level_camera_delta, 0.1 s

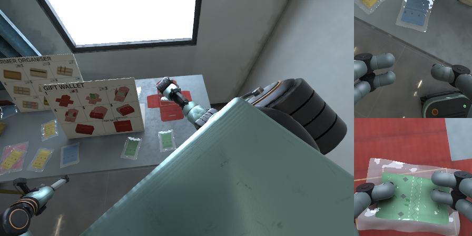R -40 759 614, 6 87 49, 99 -11 7, 40, tips 0 -29 130, 12 28 131, -12 28 131. L -467 614 68, -29 82 49, 86 0 51, 40, tips 0 29 130, 12 -28 131, -12 -28 131. Base. Camera 1548, 0 87 50, 100 0 0

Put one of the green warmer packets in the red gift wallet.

R494500496500491500501t500499500i500501500m500500500 L500500500500500500501t500500500i500500500m500500500 B500500500
